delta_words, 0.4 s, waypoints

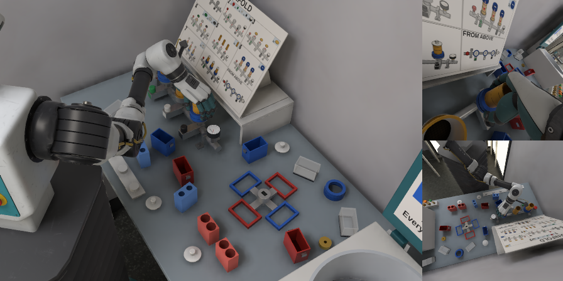R -35 1078 1104, 1 100 0, 92 -1 -40, 52, tips 11 13 124, 22 81 125, 4 80 125, -12 75 121, -28 76 109. Base. Camera 1186, 0 74 67, 100 0 0

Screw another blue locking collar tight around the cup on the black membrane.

R up 1 near 2 cw 17 close 15t507519498i498488498m500493499r500500500l500500500 B500500500
